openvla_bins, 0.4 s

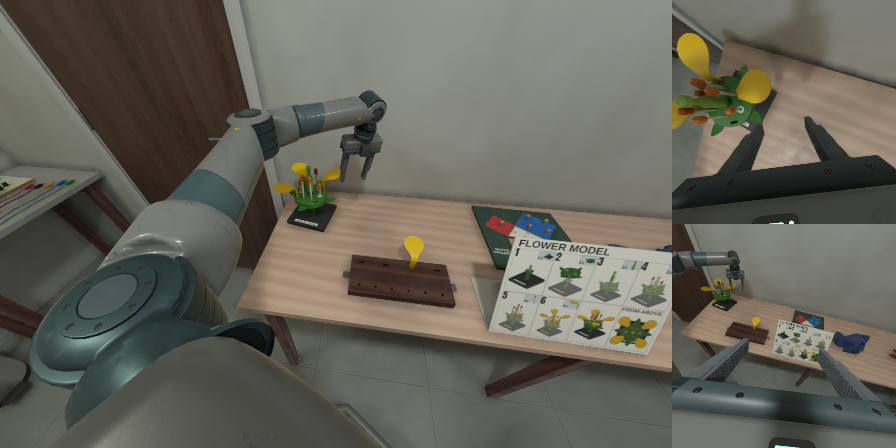R 466 79 -33, 4 -10 99, 100 1 -4, 128. L 64 -178 844, -14 60 79, 95 -16 28, 76. Base. Head 39 44. Camera 1514, 0 -72 -70

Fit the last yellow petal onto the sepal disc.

128 128 128 128 128 128 255 180 178 99 114 154 143 151 128 128 128 128 128
